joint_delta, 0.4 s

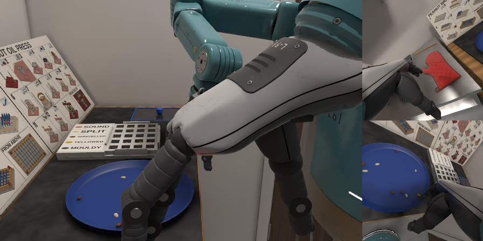R joints 110 40 -114 136 72 -91 149, 368 -179 62, -16 21 -97, 59 -76 -26, 51, tips 15 1 124, 16 92 125, 6 43 74. L joints 78 56 -41 132 66 -106 60, 446 244 237, 0 0 -100, -100 0 0, 96, tips 15 12 123, 21 -106 124, 4 -106 125. Torso joints 280. Base. Camera 517 421 391, -20 -91 -35, -98 21 0

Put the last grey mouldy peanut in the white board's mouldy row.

R488497493496484504503500t499501500i499500500m500500500 B500500500
